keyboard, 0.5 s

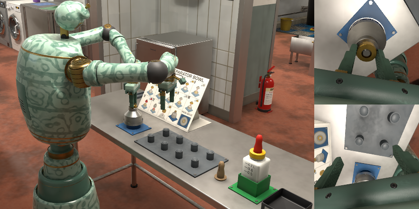R 57 680 1680, 0 100 1, -42 1 -91, 97. L -117 742 1827, 1 100 0, -26 1 -97, 37. Base. Camera 873, 0 38 93, 100 -1 0

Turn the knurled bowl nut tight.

L> d1 w1 e57 x10
